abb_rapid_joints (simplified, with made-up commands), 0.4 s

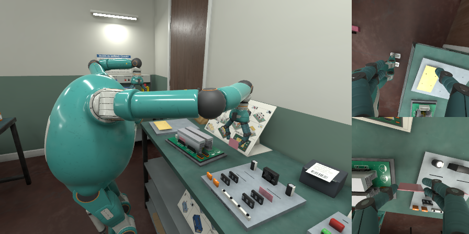R joints 93 66 -71 77 -83 95 -72, 549 -312 139, -5 -1 -100, 24 -97 0, 51, tips 0 -34 146, 12 32 147, -12 35 147. L joints 109 123 -81 132 -66 94 42, 267 403 220, -1 0 -100, 99 15 -1, 105, tips 0 62 145, 12 -61 147, -12 -61 147. Torso joints 465. Base. Camera -19 -864 482, 41 86 -31, 91 -42 2
T_ROB_R: MoveAbsJ [93.3,65.7,-70.7,77.1,-83.5,94.6,-71.6], v10, fine, tool0;
T_ROB_R: g_MoveTo 51.1;
T_ROB_R: Set_thumb [0.0,-34.5,145.9];
T_ROB_R: Set_index [11.5,32.2,146.5];
T_ROB_R: Set_middle [-11.5,35.2,146.7];
T_ROB_L: MoveAbsJ [109.0,122.9,-80.7,132.4,-66.0,94.3,42.3], v10, fine, tool0;
T_ROB_L: g_MoveTo 105.2;
T_ROB_L: Set_thumb [0.0,61.7,145.4];
T_ROB_L: Set_index [11.5,-60.6,146.6];
T_ROB_L: Set_middle [-11.5,-60.6,146.7];
Set_torso [464.8];
Set_base [0.0,0.0,0.0];

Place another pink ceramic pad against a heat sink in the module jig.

T_ROB_R: MoveAbsJ [99.5,51.4,-70.7,70.8,-80.6,101.5,-64.7], v300, fine, tool0;
T_ROB_R: g_MoveTo 48.5;
T_ROB_R: Set_thumb [0.0,-32.9,145.7];
T_ROB_R: Set_index [11.5,31.9,146.5];
T_ROB_R: Set_middle [-11.5,32.5,146.3];
T_ROB_L: MoveAbsJ [109.0,122.9,-80.7,132.3,-66.0,94.3,42.2], v10, fine, tool0;
T_ROB_L: g_MoveTo 105.8;
T_ROB_L: Set_thumb [0.0,61.2,145.0];
T_ROB_L: Set_index [11.5,-61.0,146.5];
T_ROB_L: Set_middle [-11.5,-61.0,146.7];
